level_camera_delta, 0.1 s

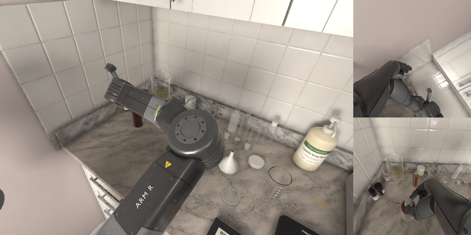R -149 437 632, -34 83 44, 79 0 62, 7, tips 15 31 124, 15 63 125, 7 45 63, -10 42 57, -22 42 51. L -453 217 377, 89 -7 45, 45 -4 -89, 96, tips 15 12 123, 21 -106 124, 4 -106 125, -13 -107 122, -28 -104 102. Camera 1516, 2 62 78, 100 -3 0

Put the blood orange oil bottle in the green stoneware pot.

R527460468500497500493t502516495i503485495m500500500r499501499l501499501 L501500500500500500500
